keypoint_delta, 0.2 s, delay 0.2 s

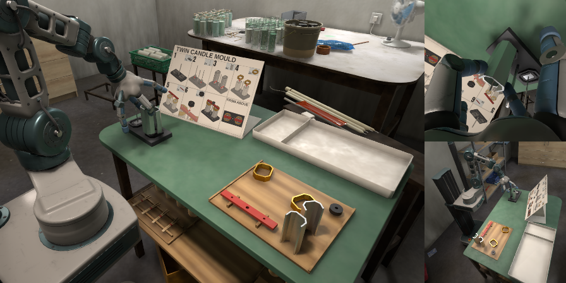R -233 458 891, 33 88 34, -71 0 70, 40, tips 0 -30 156, 98 0 156, 0 29 157, -98 0 156. Base. Camera 602, 0 55 83, 100 0 0

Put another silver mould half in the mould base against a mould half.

R500514524489499515507499492t500513495i500500500m500477490r500500500 B500500500
